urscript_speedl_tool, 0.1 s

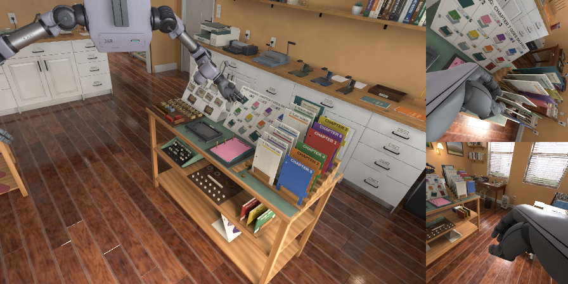R -709 559 752, 37 85 37, 85 -15 -51, 14, tips 15 33 125, 22 62 125, 5 61 125, -11 40 66, -27 38 60. L 191 512 1171, 65 19 -74, -39 -75 -54, 13, tips 15 -33 125, 22 -61 125, 5 -61 125, -11 -40 66, -27 -38 59. Base. Camera 867, 5 56 82, 100 -8 0

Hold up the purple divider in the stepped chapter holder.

speedl(in_tool([0.000, 0.000, 0.000, 0.00, 0.00, 0.00]), a=5) # right
rq_move(218) # right
set_thumb([0.000, 0.000, 0.000]) # right
set_index([0.000, 0.000, 0.000]) # right
set_middle([0.000, 0.000, 0.000]) # right
set_ring([0.000, 0.000, 0.000]) # right
set_little([0.000, 0.000, 0.000]) # right
speedl(in_tool([0.000, 0.000, 0.000, 0.00, 0.00, 0.00]), a=5) # left
rq_move(220) # left
set_thumb([0.000, 0.000, 0.000]) # left
set_index([0.000, 0.000, 0.000]) # left
set_middle([0.000, 0.000, 0.000]) # left
set_ring([0.000, 0.000, 0.000]) # left
set_little([0.000, 0.000, 0.000]) # left
set_base([0.109, 0.028, 0.36])
